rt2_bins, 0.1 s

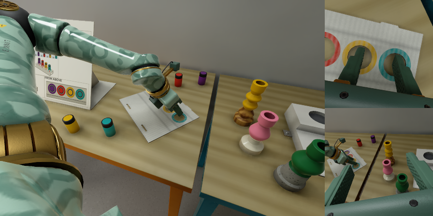R 424 -66 361, 61 71 -34, 77 -64 5, 82. L 510 347 23, 50 -7 -86, -14 -99 0, 44. Base. Head 49 41. Camera 201 63 392, 50 56 -66, 75 -66 0

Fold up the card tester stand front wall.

0 126 143 118 124 130 134 109 129 128 134 126 125 121 153 128 128 128 128 128
